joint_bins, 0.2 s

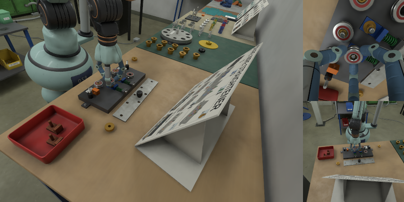R joints 18 4 127 4 40 -21, 319 -105 50, -1 0 -100, 100 1 -1, 28, tips 0 -21 146, 18 11 146, -21 12 146. Torso joints 224. Base. Camera 650 -495 423, -26 68 -68, 88 45 12

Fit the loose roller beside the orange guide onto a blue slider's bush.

128 132 130 128 123 128 24 128 128 128 128 128 128 128 128 128 128 128 128 128
